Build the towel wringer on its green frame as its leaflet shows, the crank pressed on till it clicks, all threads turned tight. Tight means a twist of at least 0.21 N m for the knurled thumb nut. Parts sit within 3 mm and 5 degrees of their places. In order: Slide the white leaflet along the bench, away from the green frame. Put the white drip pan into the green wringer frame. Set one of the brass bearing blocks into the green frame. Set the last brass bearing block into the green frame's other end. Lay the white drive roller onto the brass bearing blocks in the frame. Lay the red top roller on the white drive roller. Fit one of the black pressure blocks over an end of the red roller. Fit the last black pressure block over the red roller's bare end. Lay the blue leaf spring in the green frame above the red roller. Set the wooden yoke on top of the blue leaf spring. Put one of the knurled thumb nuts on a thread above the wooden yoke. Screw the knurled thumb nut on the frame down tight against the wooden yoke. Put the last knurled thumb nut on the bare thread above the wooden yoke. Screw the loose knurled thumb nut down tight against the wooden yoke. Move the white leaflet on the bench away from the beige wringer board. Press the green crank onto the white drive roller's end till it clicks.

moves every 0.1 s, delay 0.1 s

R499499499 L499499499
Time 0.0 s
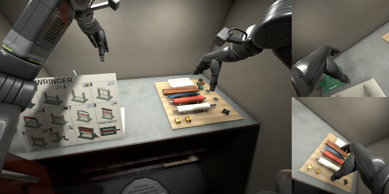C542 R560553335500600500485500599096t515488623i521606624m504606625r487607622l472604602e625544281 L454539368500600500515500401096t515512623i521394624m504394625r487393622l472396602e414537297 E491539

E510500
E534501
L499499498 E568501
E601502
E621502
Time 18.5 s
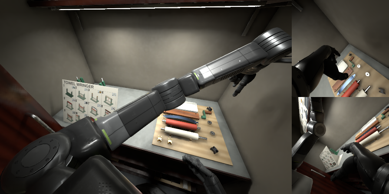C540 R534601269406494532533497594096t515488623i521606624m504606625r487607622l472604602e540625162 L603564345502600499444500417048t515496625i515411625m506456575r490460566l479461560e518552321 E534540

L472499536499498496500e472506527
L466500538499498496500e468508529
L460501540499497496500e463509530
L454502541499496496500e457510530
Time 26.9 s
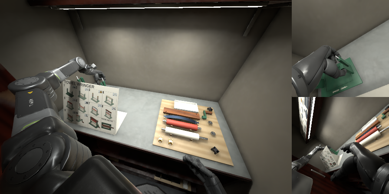C540 R535601269406494532533497594096t515488623i521606624m504606625r487607622l472604602e542625162 L413604421514599496472500404027t515481624i515421625m506456573r490460566l479461559e400553323 E534540

Lt504457483i505543484m500500497l501500497
Lt504456482i505544483m500500497r500500497l501499497
Lm500500497r500500497l501500498
Lt504457482m500500497l500500498
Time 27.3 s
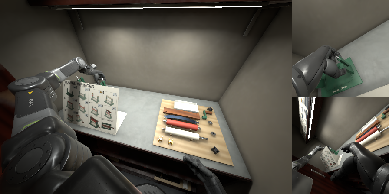C540 R535601269406494532533497594096t515488623i521606624m504606625r487607622l472604602e542625162 L413605421514599496473500404026t515479624i516421625m506456569r490460562l479460555e400553324 E534540

Lm500500497r500500497l500500498
L502497501
L502495501m500500497r500499497l500499498
L502492501
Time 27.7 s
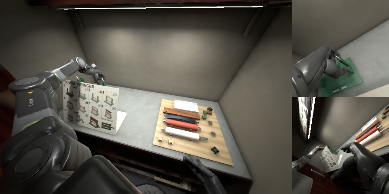C540 R535601269406494532533497594096t515488623i521606624m504606625r487607622l472604602e542625162 L413604421513599496473500404026t515479624i516421625m506456566r490460559l479460553e400553324 E534540

L503490500t505457482m500500497r500499498l500499498
L503489500
hold
Lm500499499r499499499l500499499
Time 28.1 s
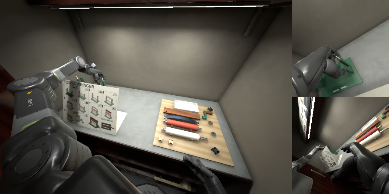C540 R535601269406494532533497594096t515488623i521606624m504606625r487607622l472604602e542625161 L413604420513599495473499404026t515480625i516422625m506456563r490459557l478459551e400553322 E534540

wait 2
L503489500
L505487499
L507487499
L509488498
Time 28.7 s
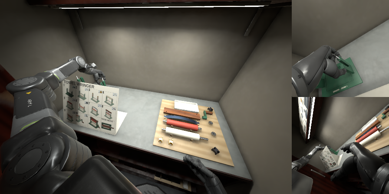C540 R535601268406494532533497594096t515488623i521606624m504606625r487607622l472604602e542625160 L414603420513599496473500404026t515480625i516422625m506455563r490458556l478458551e400553322 E534540

L511490498
L512489497
L514489497
L515490497
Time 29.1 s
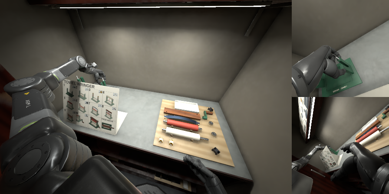C540 R536601268406494532533497594096t515488623i521606624m504606625r487607622l472604602e543625160 L416603420513599496473500404026t512479624i515421625m506455563r490458556l478458551e399553321 E534540

L515492497
L503499501500500501500t508455479i502513494r500499499
L497507502499500502500t505463482i501508499
L493507502
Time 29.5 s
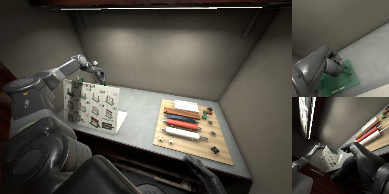C539 R535601269406494532533497594096t515488623i521606624m504606625r487607622l472604602e542625163 L417600421514599497473501404000t515464622i519456615m506455563r490458556l478458551e399553323 E534540

Lt506464481i503516492r500499500
Lt507465480i504520488
Lt508465480i505522487
R502499500
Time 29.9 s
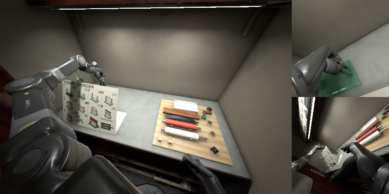C540 R534601269406494532533497594096t515488623i521606624m504606625r487607622l472604602e541625162 L416600421514599498473502404000t512459622i518453619m506455563r490457556l478458551e398553322 E534540

Lt507471484i504517490m501499498r500499498l500499499
Lt506478489i503510495m500499497l500499498
Lt505486494i502502499r500499498
Lt503495498i500494503m500499498r500499498l500499498
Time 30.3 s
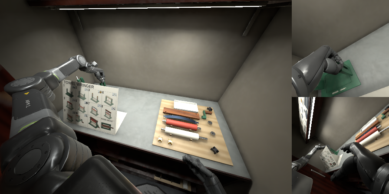C540 R534601269406494532533497594096t515488623i521606624m504606625r487607622l472604602e541625162 L416600421514599497473501404000t512459622i518453620m506453561r490456554l478457549e398553322 E534540

Lt502503500i499487505m500500498l500499499
Lt501504500i498487505m500502501r500500502l501501502
Lt501504501i499492503m500503503r500501504l501502504
Lt501492497i501508497m500503505r500502505l501503505
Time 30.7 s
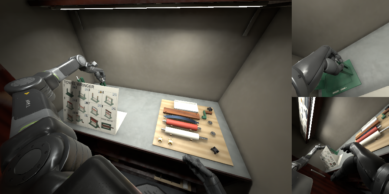C540 R534601269406494532533497594096t515488623i521606624m504606625r487607622l472604602e541625162 L416600421514599498473501404000t515462622i517440625m506455562r490457555l478458550e398553322 E534540

Lt503475489i505525488
Lt505464479i507535478m500500502l501501501
Lt505469481m500499499r500499499l500499499
L500499498t505476487i506524486m500499500r499500500l501500500
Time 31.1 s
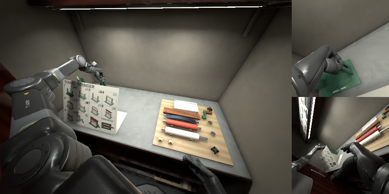C540 R535601269406494532533497594096t515488623i521606624m504606625r487607622l472604602e542625162 L416600421514599498474501404000t513454619i517447622m506456565r490458558l478459553e398553322 E534540

L501489498t504497499i502507497m500499503r500502503l501501503
L502480498t502518504i499488502m500501507r500501504l500501503
L503473498t501522504i498483503m500501504r500503504l500501506
L504475498i498485503m500500502r500502503
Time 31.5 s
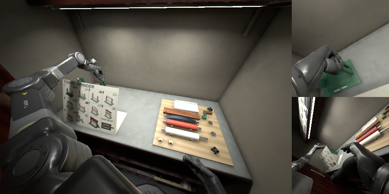C540 R535601269406494532533497594096t515488623i521606624m504606625r487607622l472604602e542625161 L416594420514599497474500404004t515466623i516438624m506456570r490459562l478460556e398552322 E534540

L504478499t500510502m500500502r500501503
L503486500
Lm500500502
Lm500500502r500499501
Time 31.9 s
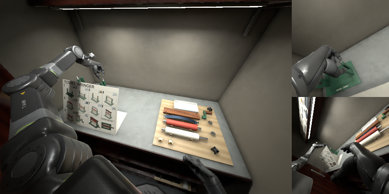C540 R535601269406494532533497594096t515488623i521606624m504606625r487607622l472604602e542625162 L416588420514599496474500404018t514476625i515430626m506456572r490461565l479461559e399551322 E534540

Lr500499501
Lm500500502
Lr500500501
Lm500500501
hold
L501499501
hold
L501499500
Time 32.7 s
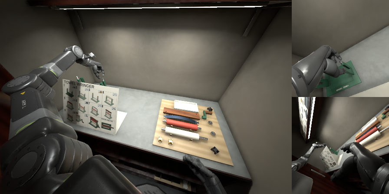C540 R535601269406494532533497594096t515488623i521606624m504606625r487607622l472604602e542625162 L416588420513599496474500404018t514476625i515430626m506456574r490460566l479461559e399551323 E534540

hold
hold
Li500499500
Lt500505501i500493502m499500507
Lt500517502i502481502m499493526
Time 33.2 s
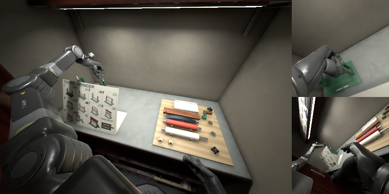C540 R535601269406494532533497594096t515488623i521606624m504606625r487607622l472604602e542625162 L416588420513599496474500404019t514476625i516429626m506456575r490460566l479461559e399551322 E534540

Lt500528500i505473500m498469545
Lt501530497i504475497m501444542
Li503482496m503449523
Li504491498m501468505
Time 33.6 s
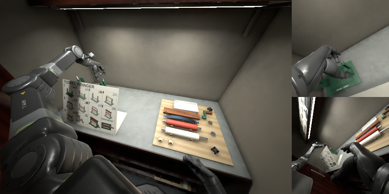C540 R535601269406494532533497594096t515488623i521606624m504606625r487607622l472604602e542625162 L416588420513599496474500404083t515506625i520400626m506417624r490460566l479461559e399551322 E534540

Lm500486499
Lm499493500
hold
hold
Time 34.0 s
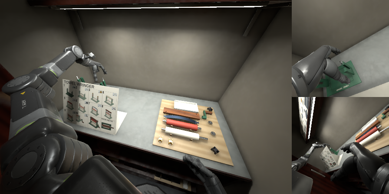C540 R535601269406494532533497594096t515488623i521606624m504606625r487607622l472604602e542625162 L416588420513599496474500404096t515512623i524396625m506394625r490460566l479461559e399551322 E534540

hold
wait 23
L502490490496501503500t500494502i500502501m500502500
L503480479492501505500t500487502i500507501m500507500
L503471468488501507500t500484501i500512500m500512500
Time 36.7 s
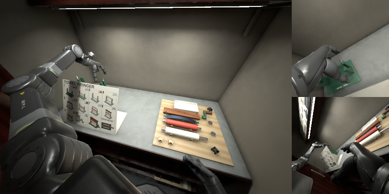C540 R535601269406494532533497594096t515488623i521606624m504606625r487607622l472604602e542625161 L416585416510599491473495404094t515507624i523399626m506396625r490460566l479461559e398551322 E534540

L503469462485501509500i500511500m500512500
L503472459483502510500t500491499i500510499m500512500
L503478457483502510500t500490500i500511500m500512500
L503488458483502510500t500486500i500512500m500512500
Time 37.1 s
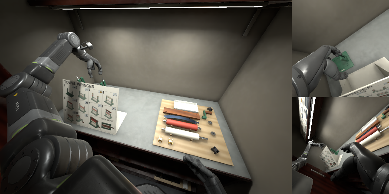C540 R535601269406494532533497594096t515488623i521606624m504606625r487607622l472604602e542625162 L416574400498596472473472408064t515492624i523414625m506412625r490460566l479461559e397549321 E534540

L503495460484501509500t500486500i500512500m500512500
L503498466486501508500t500490500i500512500m500512500
L502499475489501506500t500497500i500503500
L502499487t500492498i500505499m500505499r500500499l500500499
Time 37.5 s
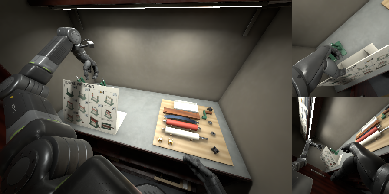C540 R535601269406494532533497594096t515488623i521606624m504606625r487607622l472604602e542625162 L416573386487589455476454415037t515478624i523427625m506426625r490460566l479461559e396550319 E534540

Lt500501500i500502500m500502500r500499500l500501500
L502499499499500500500t500498500i500502500m500502500
L502499500t501484496i499509498m500510497r500500498l501500499
Lt500500501i500501500m500502500r500501500l501500500
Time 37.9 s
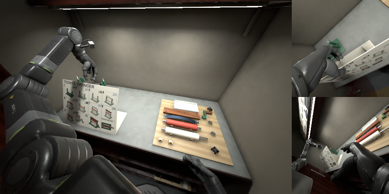C540 R535601269406494532533497594096t515488623i521606624m504606625r487607622l472604602e542625162 L416573384486587453476451416027t515473624i523431625m506431625r490459566l479461559e396550319 E534540

L501503499t500501500i501500500
L500509495t500496499i500503500m500503500r500500499l500500499
L498515491t499500500i500499500m500500501r500499501l500500501
L497517490t500492499i499503500m500504499r500499499l500499499
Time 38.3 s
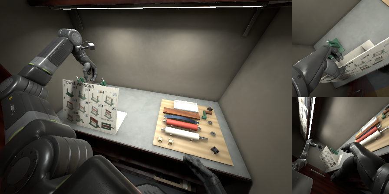C540 R535601269406494532533497594096t515488623i521606624m504606625r487607622l472604602e542625162 L415576382486587453476451416019t515468623i523434625m506434624r490460565l479461558e394551317 E534540

L498517491t500506502i500499501m500498501r500500501l500500501
L499515492t500505501
L500511494
L501505497
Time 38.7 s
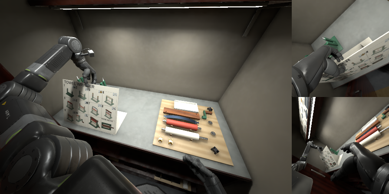C540 R535601269406494532533497594096t515488623i521606624m504606625r487607622l472604602e542625162 L414583379486587453476451416025t515473624i523433625m506433625r490460566l479461559e391554313 E534540

hold
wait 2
Lt500495500i500505500m500505500
hold
Lt500495500i500506500m500505500
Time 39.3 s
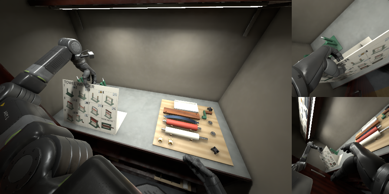C540 R535601269406494532533497594096t515488623i521606624m504606625r487607622l472604602e542625162 L414583379486587453476451416022t515472624i523435626m506435625r490460566l479461559e391554313 E534540

Lt500496500i500506500m500505500
Lt500496500i500506500m500505500
Lt500496500i500506500m500505500
Lt500496500i500506500m500505500
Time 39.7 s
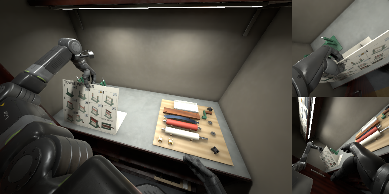C540 R535601269406494532533497594096t515488623i521606624m504606625r487607622l472604602e542625162 L414583379486587453476451416010t515466624i523442626m506441625r490460566l479461559e391554313 E534540

Lt500496500i500506500m500505500
Lt500496500i500501499m500505500
Lt500496500i500500499m500505500
Lt500495498i499506498m500503498
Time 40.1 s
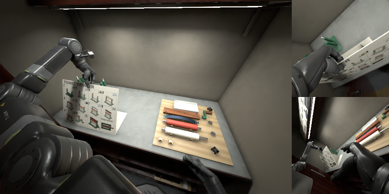C540 R535601269406494532533497594096t515488623i521606624m504606625r487607622l472604602e542625162 L414583379486587453476451416001t515463625i524446626m506447626r490460566l479461559e391554313 E534540

Lt502480492i497513496m499509494r500500498l500499498
Lt504468483i495519492m498516489r500500497l501500497
Lt505464480i495520490m498517489l501500497
L501496500i494520490r500500497l501499498
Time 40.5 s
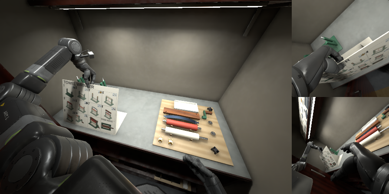C540 R535601269406494532533497594096t515488623i521606624m504606625r487607622l472604602e542625162 L414583379487587453476451416000t516461624i525449626m507448624r490460564l479461557e391554313 E534540

L502492500r500500497l501500498
L502489501l500500498
L502489501r500500497l500500498
L502491501499500500500
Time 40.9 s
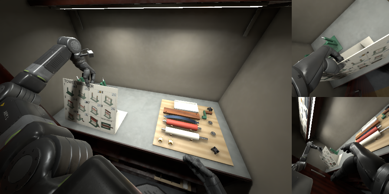C540 R535601269406494532533497594096t515488623i521606624m504606625r487607622l472604602e542625162 L414581379487587453476451416000t516460624i524449625m507448624r491460561l479461555e391553313 E534540

L502494500m497516490r500499497l500499498
hold
hold
Lm497516491r499499499l500499499
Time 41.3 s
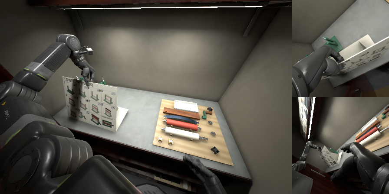C540 R535601269406494532533497594096t515488623i521606624m504606625r487607622l472604602e542625162 L414579379487587453476451416000t515461624i524449625m507448624r491459558l479460552e392553314 E534540

L504499499
L515498495
L528497490r500499499l500499499
L537496487
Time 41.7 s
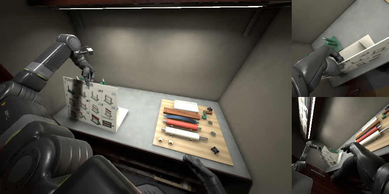C540 R535601269406494532533497594096t515488623i521606624m504606625r487607622l472604602e542625162 L417579377487587453476451416000t515461624i524449625m507448625r490459557l478459552e392553313 E534540

L541496487500499500500
L542497488
L542498489499498500500
L542499489
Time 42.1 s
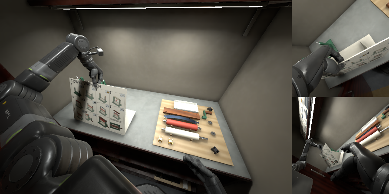C540 R535601269406494532533497594096t515488623i521606624m504606625r487607622l472604602e542625162 L432578372487587453477451416000t515461624i524449625m507448625r490458556l478458551e393552315 E534540

L542499490499498500500
L543498490
L542498490
Re499500499 L542498489500499500500t506464480r500499500e511490512
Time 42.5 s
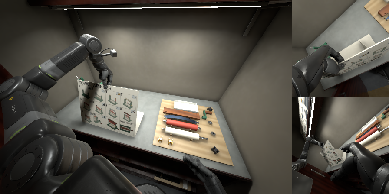C540 R535601269406494532533497594096t515488623i521606624m504606625r487607622l472604602e542625162 L448578368488587452479451416000t515461624i524449625m507448625r490458556l478458551e397550320 E534540

L542498490500498500500
L542498495
L541500501499499500500
L535499516
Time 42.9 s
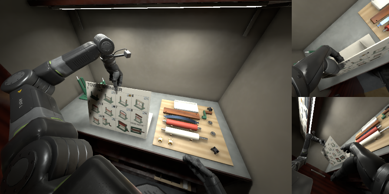C540 R535601269406494532533497594096t515488623i521606624m504606625r487607622l472604602e542625162 L464578364488587452480451415000t516461624i524449625m507448625r490457556l478458551e403546327 E534540

L526498529
L519499538500499500500
L514499540
L512499540
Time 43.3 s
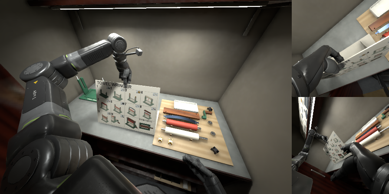C540 R534601269406494532533497594096t515488623i521606624m504606625r487607622l472604602e541625162 L473578376489587452481450415000t516461624i524449625m507448625r490457556l478458551e414542334 E534540

L512499539e529490515
L513499540
L513498540
L512501537
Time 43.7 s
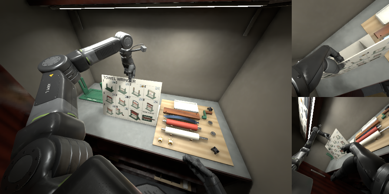C540 R534601269406494532533497594096t515488623i521606624m504606625r487607622l472604602e541625161 L478578391489587451481450415000t516461624i524449625m507448625r490457556l478458551e427539340 E534540

L510504534
L508506526
L506507519
L504507514
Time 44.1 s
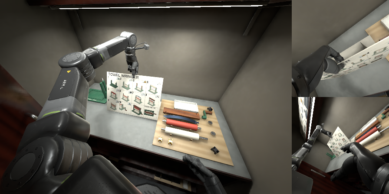C540 R534601269406494532533497594096t515488623i521606624m504606625r487607622l472604602e541625161 L482581404489587451481450415000t516461624i524449625m507448625r490457556l478458551e438539344 E534540

L503506511
L502503506
hold
L501503501500500500500
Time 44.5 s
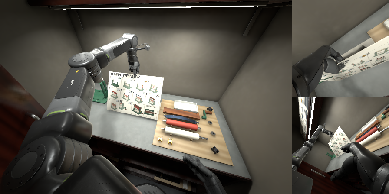C540 R534601269406494532533497594096t515488623i521606624m504606625r487607622l472604602e541625162 L483582408489587452481451415000t515461624i524450625m507449625r490457556l478458551e442540345 E534540

Lt507464479i494519490
hold
L500503500
L497502499
L495502499
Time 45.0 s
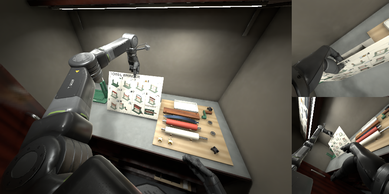C540 R534601269406494532533497594096t515488623i521606624m504606625r487607622l472604602e541625162 L482582408490587452481451415000t516461624i523450625m507449625r490457556l478458551e442540345 E534540

L493502499
L495501499
hold
hold
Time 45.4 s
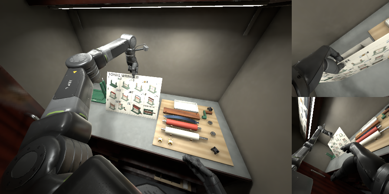C540 R534601269406494532533497594096t515488623i521606624m504606625r487607622l472604602e541625161 L480583407489587452481451415000t516461624i524449625m507449625r490457556l478458551e440540344 E534540

hold
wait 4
L500498499
hold
hold
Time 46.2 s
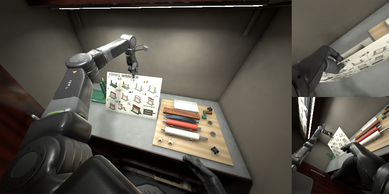C540 R534601269406494532533497594096t515488623i521606624m504606625r487607622l472604602e541625161 L480583407489587452481451415000t516461624i524449625m507449625r490457556l478458551e439540344 E534540

hold
L501499499t505472487i496516493m498511494
Lt502490497i499506498m499504498
Lt500501500i501500500m499500500
Lt500501500i502499500m500499500
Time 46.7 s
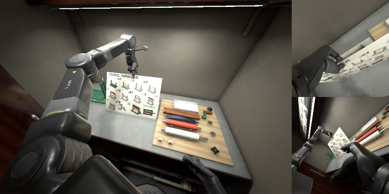C540 R534601269406494532533497594096t515488623i521606624m504606625r487607622l472604602e541625161 L480583407489587452481451415000t516462624i523448626m508448625r490457556l478458551e439540344 E534540

Lt500501499i500498499m500498499
Lt500501499i500498499m500498499
Lt500505500i501491500m500493500r500501501l500501501
Lt499511500i500487500m500488500r500502504l500500503
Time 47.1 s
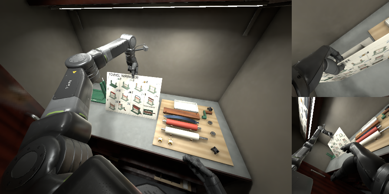C540 R534601269406494532533497594096t515488623i521606624m504606625r487607622l472604602e541625161 L480583407489587452481451415005t516465623i524445625m508444624r490457556l478458551e439540344 E534540

Lt499515501i500484500m499484501r500501503l500501504
Li500488500m499487501r500501507l501502506
Lt500506500i500493500
Ll500501502
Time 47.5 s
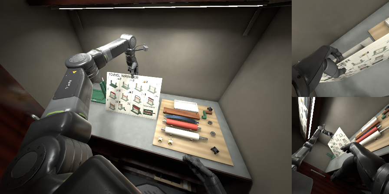C540 R534601269406494532533497594096t515488623i521606624m504606625r487607622l472604602e541625161 L480583407489587452481451415035t515479624i524429625m507428625r490459563l479460557e439540344 E534540

Lr500500502l500500502
Lr500500502
hold
Ll501501501
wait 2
L501497500
L502489504
